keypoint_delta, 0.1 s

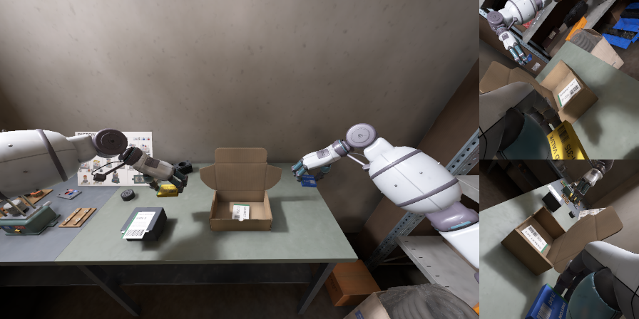R 287 444 543, -3 95 31, -100 -4 2, 53, tips 21 12 153, 30 86 155, 6 85 155. L -277 445 480, 3 96 28, -100 2 2, 74, tips 21 -3 153, 30 -99 155, 6 -98 154. Base. Head 0 33. Camera 622, 0 54 84, 100 0 0

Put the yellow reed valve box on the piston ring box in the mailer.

R468496451483499502512501498t501516499i500492498m500496499 L512494464517498504488497506t501486501i500508500m500505499 B500500500
